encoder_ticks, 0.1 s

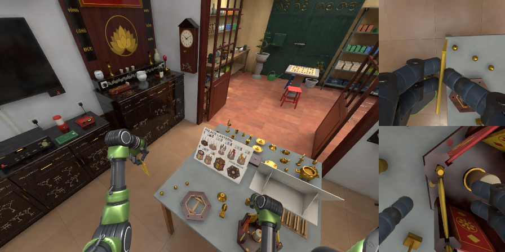R joints 30 -8 102 15 -61 140, 424 -419 947, -7 -15 -99, -100 -5 8, 61, tips 0 -40 145, 12 39 147, -12 39 147. L joints 0 28 101 25 -96 137, 652 191 1216, 10 10 -99, 65 -76 -1, 0, tips 0 8 145, 12 -8 146, -12 -8 146. Torso joints 822. Base. Head -6 38. Camera 120 -10 1841, 78 -9 -62, -11 -99 0
2393,1962,3204,2218,1358,3639,61,0,-40,145,12,39,147,-12,39,147,2052,2369,3196,2332,958,3608,0,0,8,145,12,-8,146,-12,-8,146,822,0,0,2048,1976,2478

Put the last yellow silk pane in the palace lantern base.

2394,1961,3238,2213,1326,3649,62,0,-40,145,12,39,147,-12,39,147,2052,2369,3197,2332,958,3608,0,0,-5,139,12,6,139,-12,6,140,822,0,0,2048,1976,2478
